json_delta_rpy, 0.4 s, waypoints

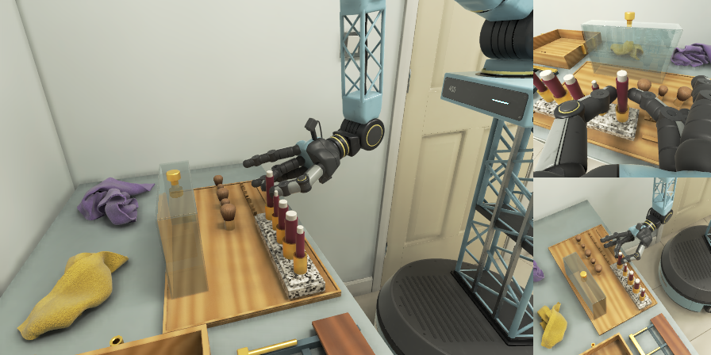R 698 237 115, 82 49 -30, 50 -87 -6, 14, tips 0 -19 176, 30 111 168, 0 18 178, -30 111 168. Base. Camera 697 876 417, 2 -92 -40, -100 -1 -4

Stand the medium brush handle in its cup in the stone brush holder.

{"arm": {"position": {"x": 0.1, "y": 0.2, "z": -10.4}, "rotation": {"roll": -0.2, "pitch": -0.7, "yaw": 0.0}, "grip": 0.00, "thumb": {"thumb_x": 0.0, "thumb_y": 2.8, "thumb_z": -1.1}, "index": {"index_x": 0.0, "index_y": 0.9, "index_z": -0.9}, "middle": {"middle_x": 0.0, "middle_y": -3.8, "middle_z": -1.4}, "ring": {"ring_x": 0.0, "ring_y": -0.1, "ring_z": 0.1}}, "base": {"forward": -0.1, "left": 0.0, "turn_left": 0.0}}
